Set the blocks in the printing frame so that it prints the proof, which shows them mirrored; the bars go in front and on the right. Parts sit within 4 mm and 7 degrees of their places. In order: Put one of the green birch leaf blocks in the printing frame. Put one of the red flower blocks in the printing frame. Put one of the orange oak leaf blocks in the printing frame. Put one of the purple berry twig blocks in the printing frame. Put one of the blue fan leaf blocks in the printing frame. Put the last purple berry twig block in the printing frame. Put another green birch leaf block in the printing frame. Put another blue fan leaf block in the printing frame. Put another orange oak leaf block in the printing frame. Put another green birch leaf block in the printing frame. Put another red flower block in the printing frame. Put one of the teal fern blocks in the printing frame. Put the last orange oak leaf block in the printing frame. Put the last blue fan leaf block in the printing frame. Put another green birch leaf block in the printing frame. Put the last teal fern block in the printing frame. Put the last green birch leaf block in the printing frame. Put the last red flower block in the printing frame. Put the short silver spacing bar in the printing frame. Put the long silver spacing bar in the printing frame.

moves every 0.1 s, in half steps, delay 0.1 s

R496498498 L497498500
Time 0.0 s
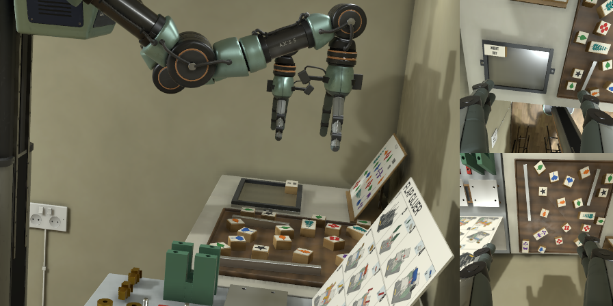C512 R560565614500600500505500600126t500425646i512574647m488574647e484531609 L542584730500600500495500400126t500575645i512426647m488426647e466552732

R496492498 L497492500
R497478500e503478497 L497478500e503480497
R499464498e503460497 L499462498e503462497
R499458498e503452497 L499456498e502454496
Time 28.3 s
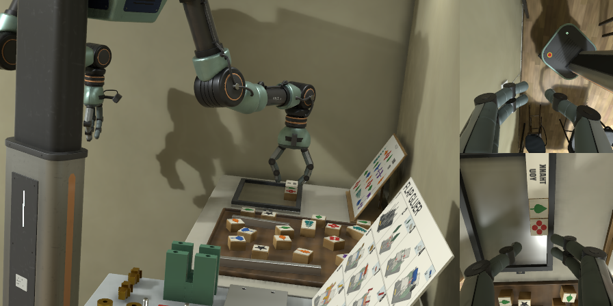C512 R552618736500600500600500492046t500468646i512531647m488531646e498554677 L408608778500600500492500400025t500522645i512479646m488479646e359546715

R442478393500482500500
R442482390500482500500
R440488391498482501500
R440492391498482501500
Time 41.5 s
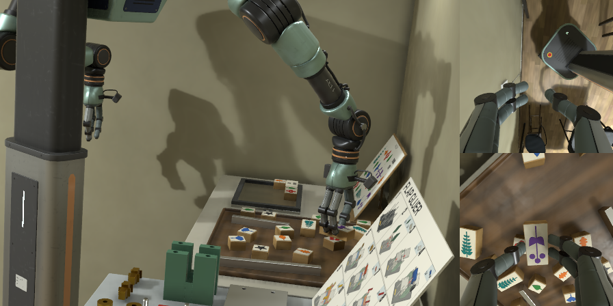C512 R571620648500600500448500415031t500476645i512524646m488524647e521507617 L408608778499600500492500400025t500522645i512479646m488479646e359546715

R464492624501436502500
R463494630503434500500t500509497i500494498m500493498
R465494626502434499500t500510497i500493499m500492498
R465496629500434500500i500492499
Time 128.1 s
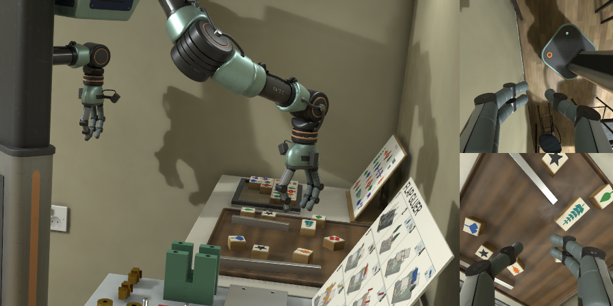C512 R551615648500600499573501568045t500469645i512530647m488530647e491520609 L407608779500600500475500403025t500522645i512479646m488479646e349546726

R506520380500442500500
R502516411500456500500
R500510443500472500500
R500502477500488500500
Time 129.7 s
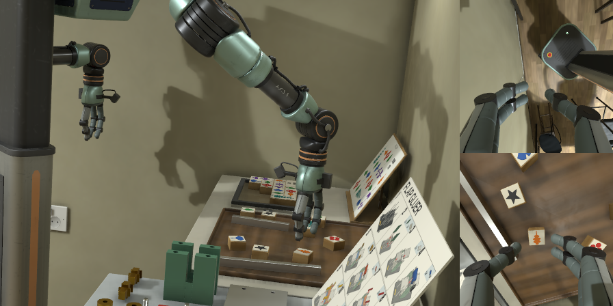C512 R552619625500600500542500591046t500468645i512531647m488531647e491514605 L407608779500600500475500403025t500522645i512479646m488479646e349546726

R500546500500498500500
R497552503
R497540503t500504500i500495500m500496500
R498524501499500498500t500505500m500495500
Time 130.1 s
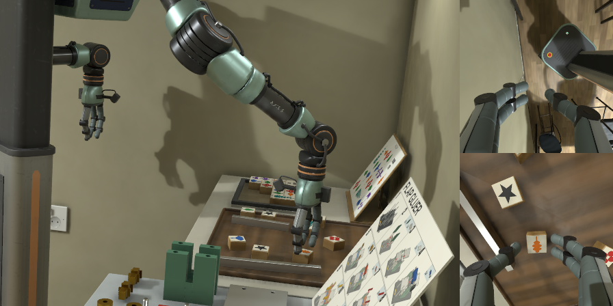C512 R552629625499600500541500591045t500468645i512530647m488530647e489525611 L407608779500600500475500403025t500522645i512479646m488479646e349546726

R498510501t500505500i500494500m500495500
Rt500505500i500495500m500495500
R498500501t500502500i500498500m500498500
Rt500510497i500492497m500493498
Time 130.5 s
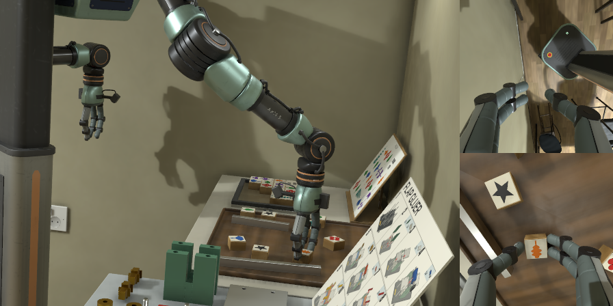C512 R552630625500600500541500591034t500474646i512524647m488525647e488526612 L407608779500600500475500403025t500522645i512479646m488479646e349546726

R498496501t500517494i500487495m500488496
R498482501t500517494i500487496m500487496
R500468500t500515495m500488497
R499454498m500489497
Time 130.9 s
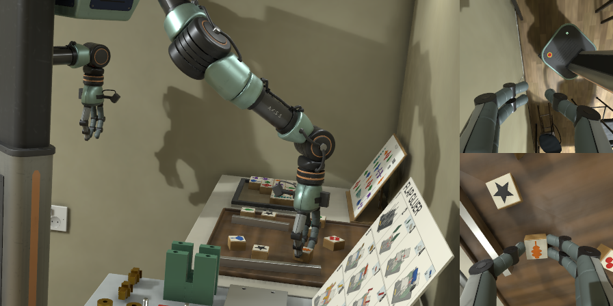C512 R553628625500600500541500591030t500476645i512523646m488523646e489524610 L407608779499600500475500403025t500522645i512479646m488479646e349546726

R497450500i500489497
R497464503t500514495
Rt500514496m500490497
Rt500513496
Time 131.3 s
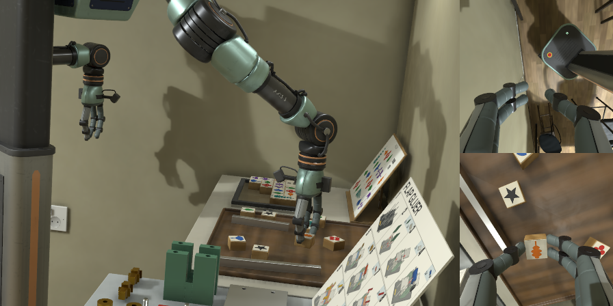C512 R552621625500600500541500591030t500476645i512523646m488523646e491516606 L407608779500600500475500403025t500522645i512479646m488479646e349546726

hold
R498498504
R494496525500498500500
R490492554500496500500
R485490589500494500500
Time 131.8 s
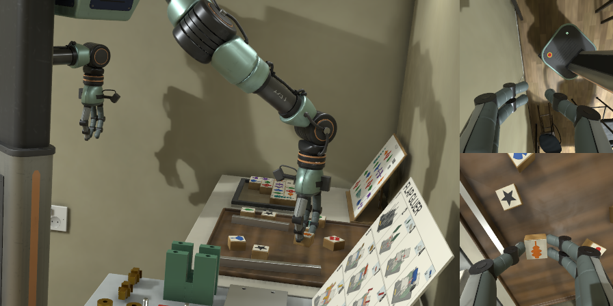C512 R552621630500600500540500592030t500476645i512523646m488523646e490518606 L407608779500600500475500403025t500522645i512479646m488479646e349546726

R481488616500492500500
R480488632500492500500
R480490632500492500500
R479492630500492500500
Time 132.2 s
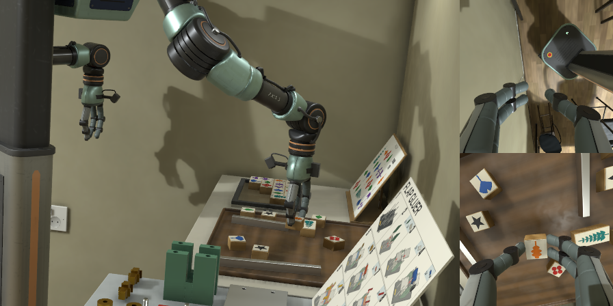C512 R548619655500600500535500594030t500476645i512523646m488523646e487530615 L407608779500600500475500403025t500522645i512479646m488479646e349546726

R479494630500490500500
R480496632500490500500
R479498630500492500500
R479498633500492500500i500490498m500491498
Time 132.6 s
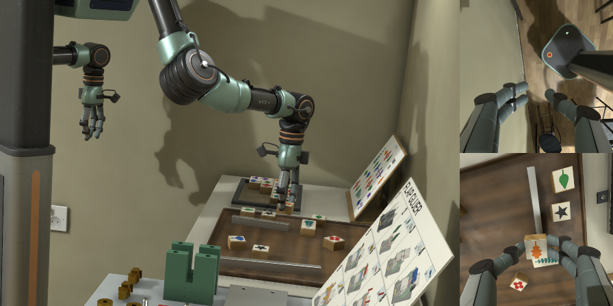C512 R544618682500600500529500596030t500476645i512523646m488523646e482546634 L407608779499600500475500403025t500522645i512479646m488479646e349546726

R479500627500490500500
R479502627502490499500
R478504628502492499500t500512496
R477504631500492500500t500511497i500490497
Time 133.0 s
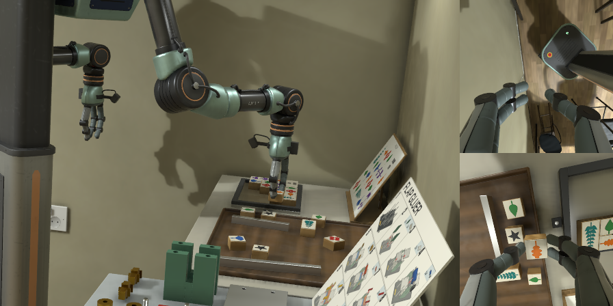C512 R540619708500600500523500597031t500476645i512523647m488524646e478554659 L407608779499600500475500403025t500522645i512479646m488479646e349546726

R479506630500490500500i500491497m500491498
R480506624500490500500m500492498
R481508613500492500500t500510497i500492498
R485506589502494499500
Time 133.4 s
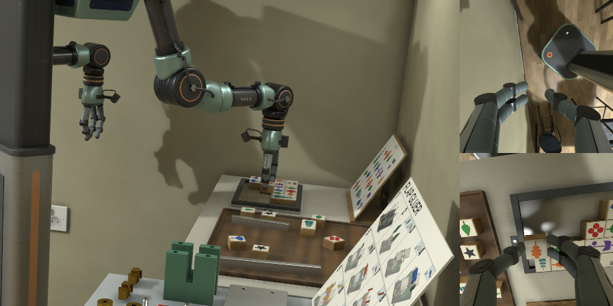C512 R536621734499600500516501599031t500475645i512523646m488524646e476553683 L407608780500600500475500403025t500522645i512479646m488479646e349546726

R490506552
R496516521m500493498
R499526506
R502532499500500500500
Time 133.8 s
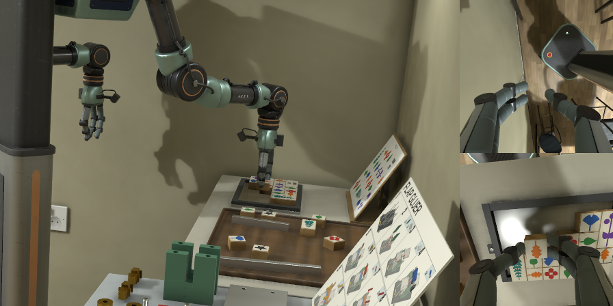C512 R535624741500600500515500599031t500475645i512523646m488524646e477551689 L407608779500600500475500403025t500522645i512479646m488479646e349546726

R503528497
R503520497
R502512499t500507498i500494499m500495499
Rt500502500i500498500m500498500
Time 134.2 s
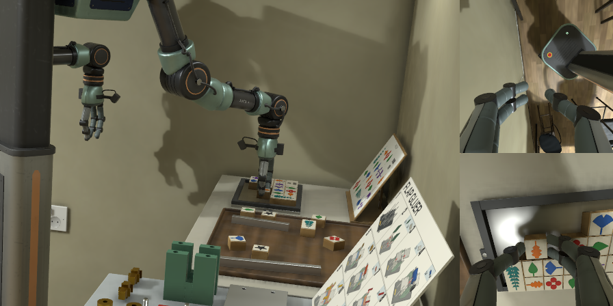C512 R536629741500600500515500599031t500475645i512523647m488524646e479550690 L407608780500600500475500403025t500522645i512479646m488479646e349546726

R499502498t500499500i500501500m500501500
R496500498504496499500t500498500i500502500m500502500
R496498498509494498500t500497500i500503500m500503500
R496496495519496498500t500497500i500503500m500504500
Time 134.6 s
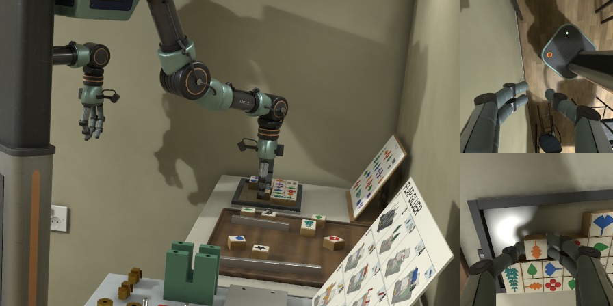C512 R536630741500600503513497599036t500473645i512525647m488526647e478551689 L407608780500600500475500403025t500522645i512479646m488479646e349546726

R498492494530498496500i500504500m500503500
R497492490537500495500
R499492496535500495500t500499500m500501500
R503494510523500497500
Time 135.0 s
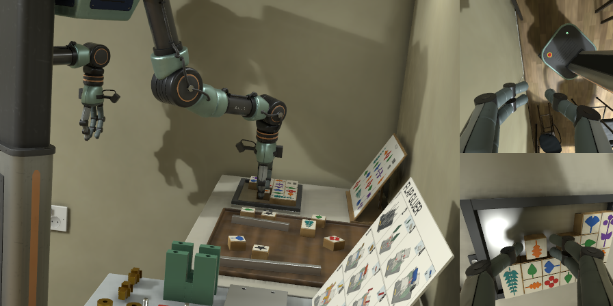C512 R536628741503597525512475596041t500470645i512529647m488529647e474555677 L407608779500600500475500403025t500522645i512479646m488479646e349546726

R509496527
R510498535
R510498531
R505498519
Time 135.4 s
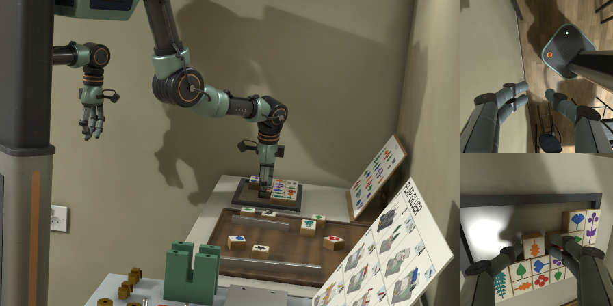C512 R538628747503596529512471595042t500470645i512529647m488529647e476553681 L407608780499600500475500403025t500522645i512479646m488479646e349546726

R502496509
R499492498
R498484494497500500500
R498466494486500501500
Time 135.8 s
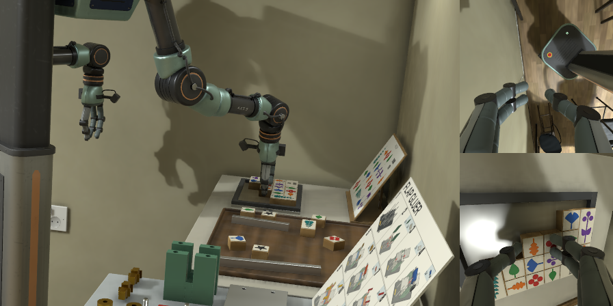C512 R538627747503596528512472595042t500469645i512529647m488529647e476553681 L407608779500600500475500403025t500522645i512479646m488479646e349546726

R499450498474500503500
R500460500478500502500
hold
R497498497
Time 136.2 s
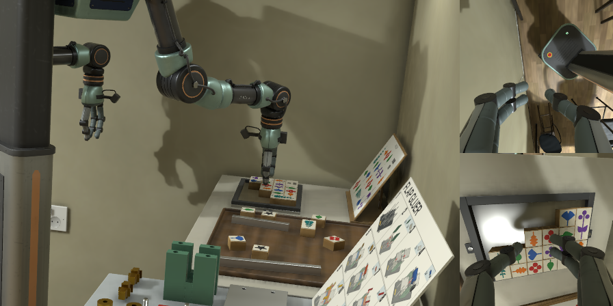C512 R538620747502599516512484598042t500470645i512529647m488529647e477552686 L407608780500600500475500403025t500522645i512479646m488479646e349546726

hold
hold
hold
hold
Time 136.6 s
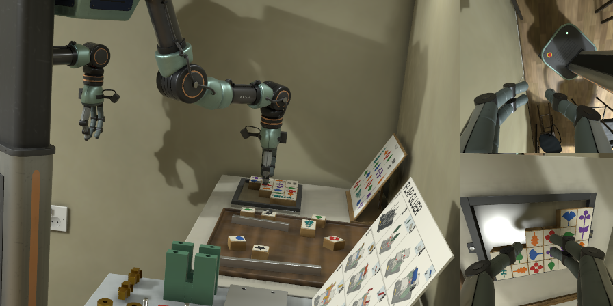C512 R538620747502599516512484598042t500470645i512529647m488529647e477552686 L407608779500600500475500403025t500522645i512479646m488479646e349546726

hold
hold
hold
R494494474498498501500t500498500i500502500m500502500
R489488445498496501500
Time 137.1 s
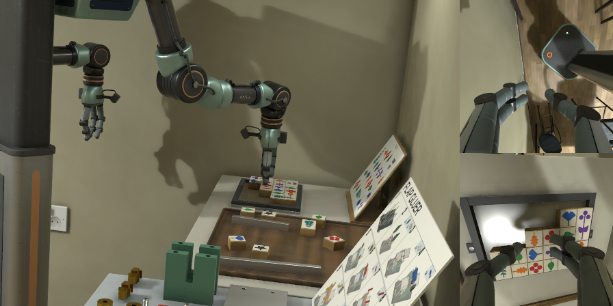C512 R538620747502599516512484598042t500470645i512529647m488529647e477552685 L407608779500600500475500403025t500522645i512479646m488479646e349546726

R482484411497494500500m500502500
R478480390496492501500
R473482378496492501500
R475484376494492499500
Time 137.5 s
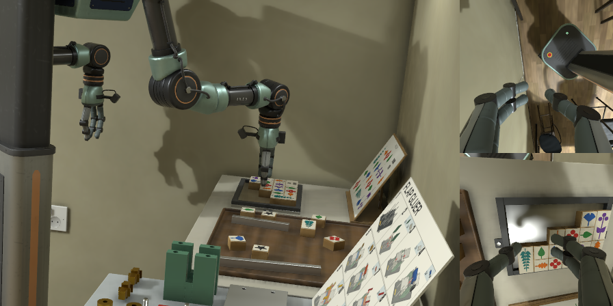C512 R534617728501599513507487599046t500468645i512531647m488531647e472556667 L407608779500600500475500403025t500522645i512479646m488479646e349546726

R475486376493492501500
R476488378493490501500
R473492378494490502500
R473496378496492501500
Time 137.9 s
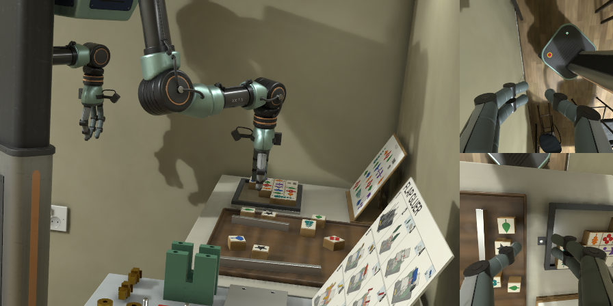C512 R529615703500600509501491600046t500468645i512531647m488531647e470552641 L407608779500600500475500403025t500522645i512479646m488479646e349546726

R475498376496492501500
R474500379494492499500
R475502376494492499500
R474506379494490499500
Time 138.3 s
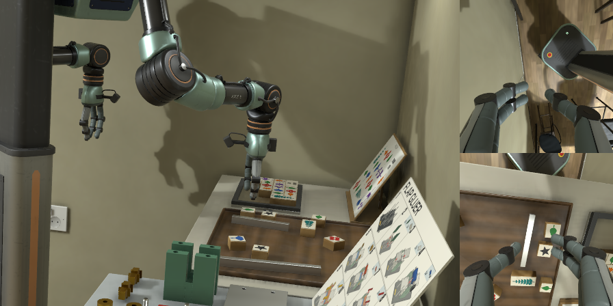C512 R524615677500600506495494600046t500468645i512531647m488531647e474535613 L407608779500600500475500403025t500522645i512479646m488479646e349546726

R476508381496490501500
R476512381496492501500
R476514381494492499500
R476514391494492499500
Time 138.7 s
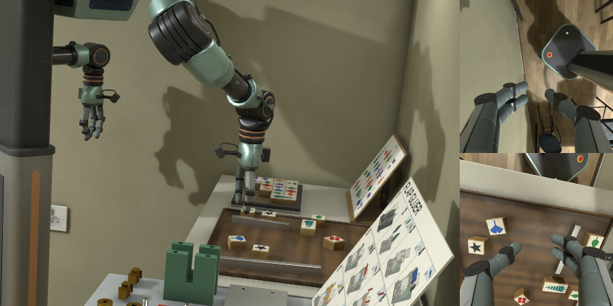C512 R519617652500600503489497599046t500468645i512531647m488531647e483509598 L407608779500600500475500403025t500522645i512479646m488479646e349546726

R483510419
R490506449497496500500
R495502478
hold
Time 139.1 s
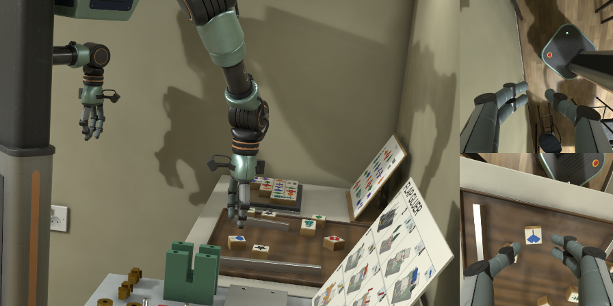C512 R517619637500600500485500599046t500468645i512531647m488531647e490497597 L407608779500600500475500403025t500522645i512479646m488479646e349546726

hold
hold
hold
R499522498
R499546498
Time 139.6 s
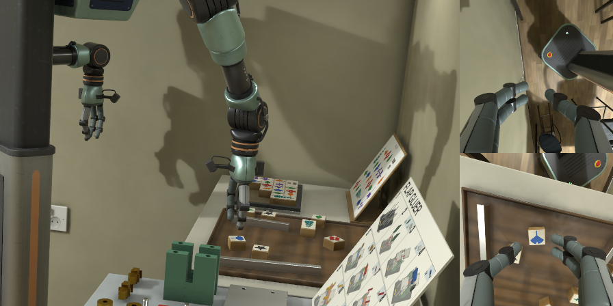C512 R517621636500600500485500599046t500468645i512531647m488531647e487500596 L407608779499600500475500403025t500522645i512479646m488479646e349546726

R495554504
R495540504t500503500i500496500m500497500
R497526503t500505500i500494500m500495500
R500512503m500495500
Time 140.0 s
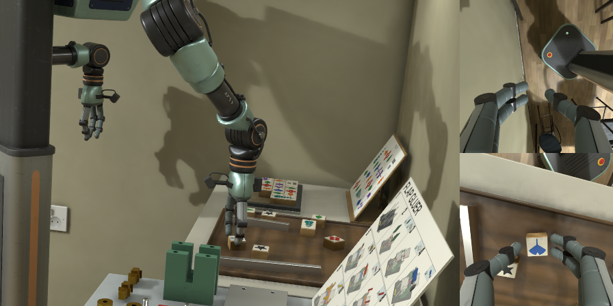C512 R516630636500600500485500599041t500470645i512528647m488529647e474516598 L407608779500600500475500403025t500522645i512479646m488479646e349546726

R500504503t500505500i500495500m500495500
R500500500t500501500i500498500m500499500
Rt500509498i500492498m500493499
R500496500t500515495i500487496m500488497
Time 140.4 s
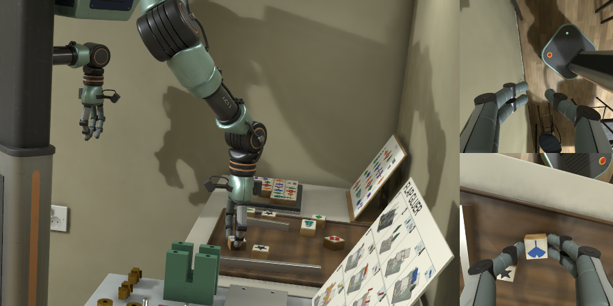C512 R516631637500600500485500599033t500474645i512524647m488525647e474517599 L407608779500600500475500403025t500522645i512479646m488479646e349546726

R498484501t500517494i500486496m500487496
R498470501t500515495
R500456500t500513496i500489497m500490497
R498452501t500512496
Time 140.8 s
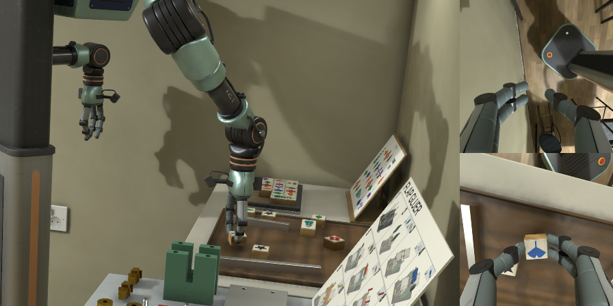C512 R517626637500600500485500599030t500476645i512523646m488523646e479510597 L407608779500600500475500403025t500522645i512479646m488479646e349546726

R497464503t500512497i500490498m500492498
Rt500511497
R498496501i500491497
Rt500510497i500491497m500493498
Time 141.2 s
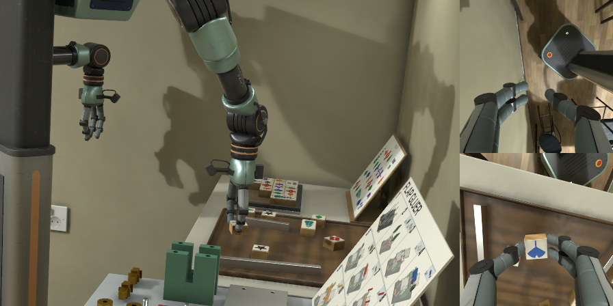C512 R516621637500600500485500599031t500475645i512523647m488523646e485502596 L407608779499600500475500403025t500522645i512479646m488479646e349546726

R500496503t500509498i500492498
R503494526500502500500i500493498m500494499
R510492556500506500500
R517490594500508500500
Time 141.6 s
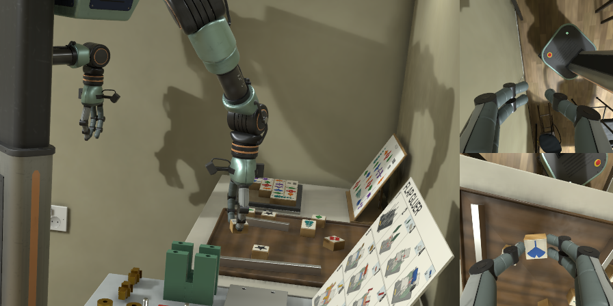C512 R517621640500600500486500599031t500475645i512523647m488524646e485503596 L407608779500600500475500403025t500522645i512479646m488479646e349546726

R521488619500510500500t500508497m500494498
R525488639500512500500t500507498i500494498m500495498
R525490639499512498500
R523494640499512498500t500508498
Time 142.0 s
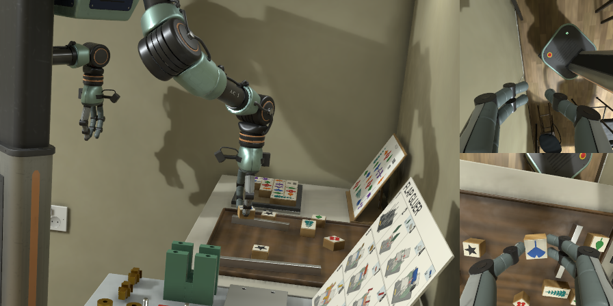C512 R522619667500600500494500600031t500475645i512523646m488524646e472534612 L407608779500600500475500403025t500522645i512479646m488479646e349546726

R525496642500514500500t500509497i500493498m500494498
R525498639500514500500t500510497i500492498m500493498
R525500639500512500500
R524504638500512500500t500511497i500491498m500492498
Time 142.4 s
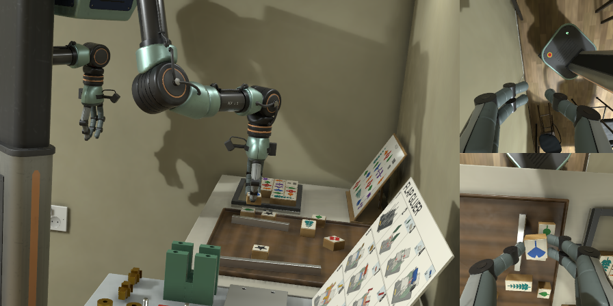C512 R527619692500600500503500600031t500475645i512523646m488524646e469550636 L407608779500600500475500403025t500522645i512479646m488479646e349546726

R525506639500512500500
R523508633499512498500
R523510628500512497500
R515508596502508499500
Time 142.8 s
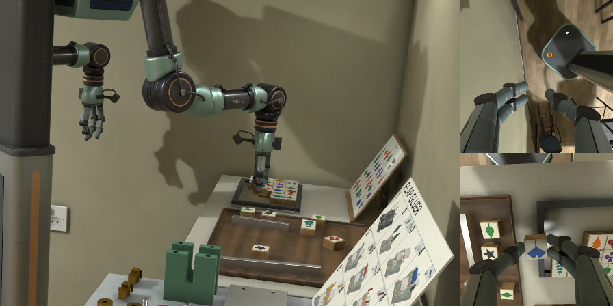C512 R533621724500600499512501599031t500475645i512523647m488524646e472555674 L407608780500600500475500403025t500522645i512479646m488479646e349546726

R511506561502506499500t500509498i500492498m500493499
R504516525
R502528509
R502534499t500508497i500493498m500494498
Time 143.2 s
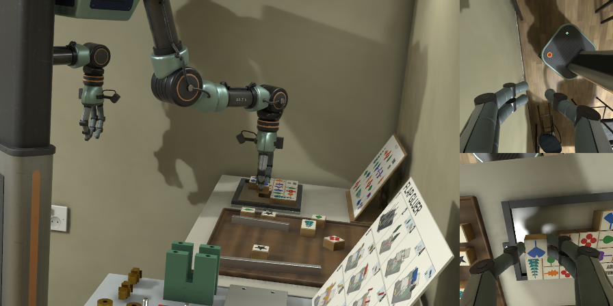C512 R534625732500600500515500599031t500475645i512523647m488524647e474553682 L407608779500600500475500403025t500522645i512479646m488479646e349546726

R503528497t500508498
R503520497t500507498i500494499m500495499
R502512499t500505499i500495499m500496499
R502506499t500502500i500498500m500499500
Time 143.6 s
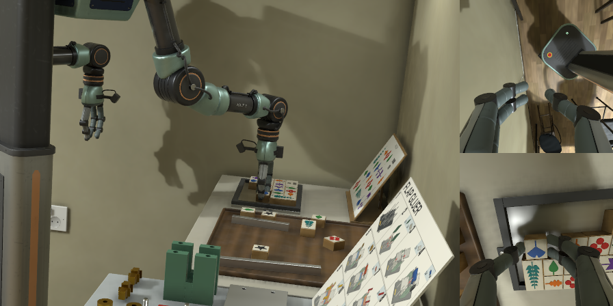C512 R535629732500600500515500599031t500475645i512523647m488524647e476553683 L407608780500600500475500403025t500522645i512479646m488479646e349546726

R499502498t500499500i500501500m500501500
R497500497503498500500t500498500i500502500m500502500
R495500497507494499500t500497500i500503500m500503500
R496496495519496498500t500496500i500504500m500504500
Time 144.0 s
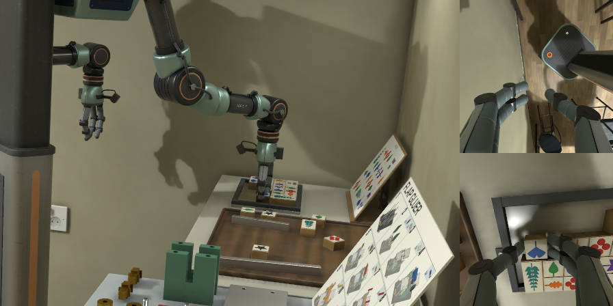C512 R535630732500600502513498599036t500472646i512525647m488526647e475553681 L407608780500600500475500403025t500522645i512479646m488479646e349546726

R496492495530498496500t500498500i500504500
R494490492535500495500t500499500
R496490495536500494500t500499500
R502492509526500497500
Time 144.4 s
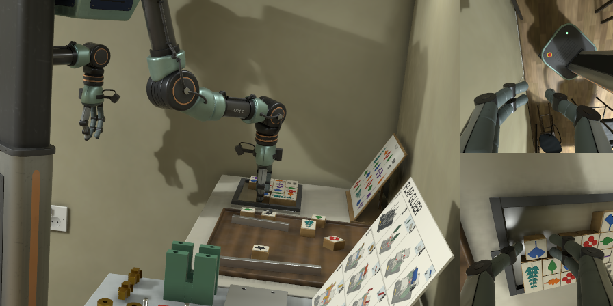C512 R534628732503597524512476596042t500470646i512529647m488529647e472556669 L407608779500600500475500403025t500522645i512479646m488479646e349546726

R509496524
R512498534
R509498534
R505498522
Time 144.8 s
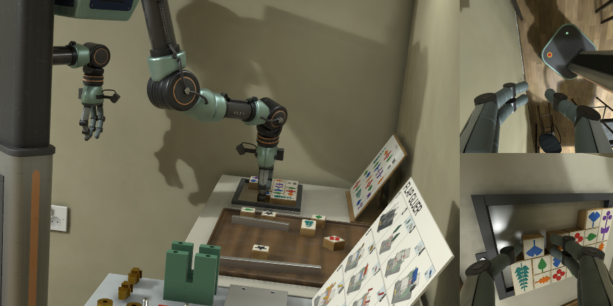C512 R537628737503596529512471595042t500469646i512529647m488529647e474555672 L407608780499600500475500403025t500522645i512479646m488479646e349546726

R502498512
R499492498
R499484493
R499468493486500501500
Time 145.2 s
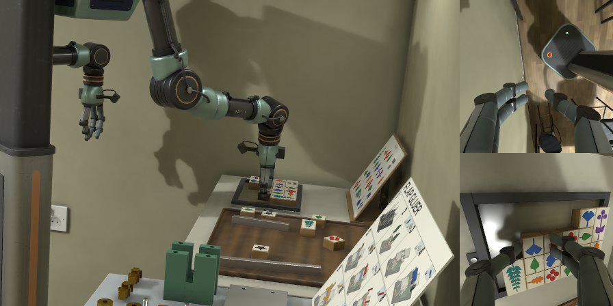C512 R537627738503596529512471595043t500469646i512529647m488529647e474555673 L407608779500600500475500403025t500522645i512479646m488479646e349546726

R497452497474500503500
R498458501478500502500
hold
hold
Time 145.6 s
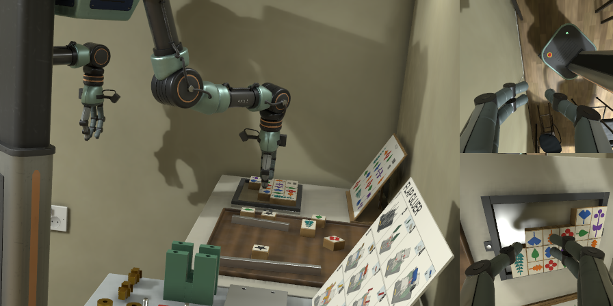C512 R537620738502599516512483598043t500469646i512529647m488529647e475554678 L407608780500600500475500403025t500522645i512479646m488479646e349546726

hold
hold
hold
R509492485497516500500t500499500i500502500m500502500
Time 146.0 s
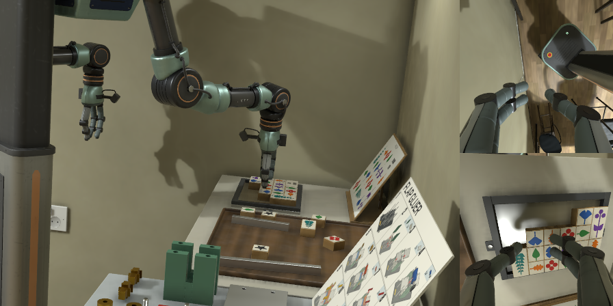C512 R537620737502599516512484598043t500469646i512529647m488529647e475554678 L407608779500600500475500403025t500522645i512479646m488479646e349546726

R522484467496534501500
R537480444494556502500m500502500
R547480428494572502500t500499500
R553480419493582503500
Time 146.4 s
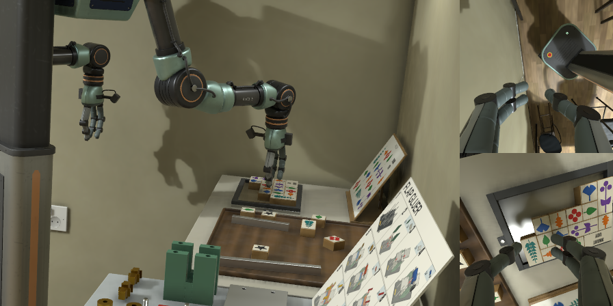C512 R544617728506599511546488588045t500468646i512531647m488531647e479554672 L407608780500600500475500403025t500522645i512479646m488479646e349546726

R553484419494582505500
R552490422494582505500
R554496420497582505500
R554502420497582505500
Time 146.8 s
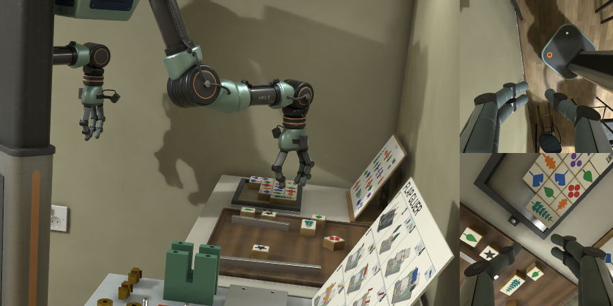C512 R555615711506600503587493549046t500468646i512531647m488531647e487551663 L407608779500600500475500403025t500522645i512479646m488479646e349546726

R556508419498582507500
R551512423499580508500
R551514426498576507500
R536512445499556506500
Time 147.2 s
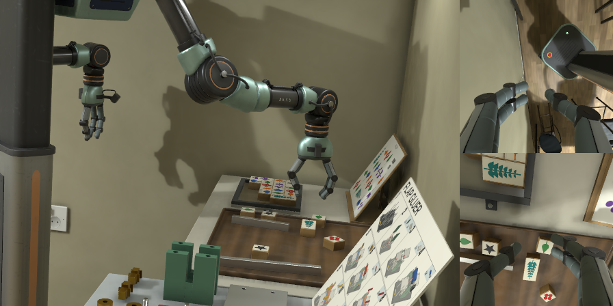C512 R566618695501600500600499495046t500468646i512531647m488531647e497545658 L407608779500600500475500403025t500522645i512479646m488479646e349546726

R521508465501536502500
R506502485500516500500
R499500496
hold
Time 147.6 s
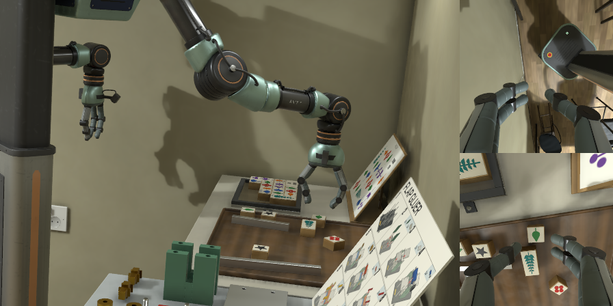C512 R570619690499600500598500478046t500468646i512531647m488531647e500543657 L407608779500600500475500403025t500522645i512479646m488479646e349546726

hold
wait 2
R497496500
hold
hold
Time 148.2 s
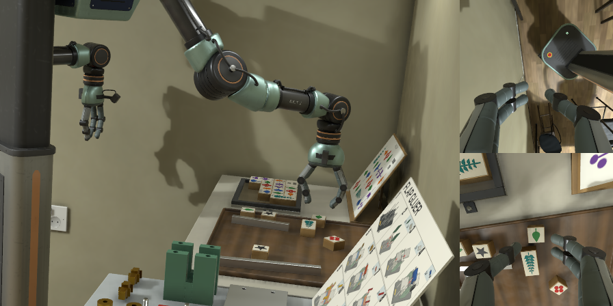C512 R570619691500600500598500478046t500468646i512531647m488531647e500543658 L407608779500600500475500403025t500522645i512479646m488479646e349546726

hold
R498524501
R498548501
R496554501
R498538501t500505500i500495500m500496500
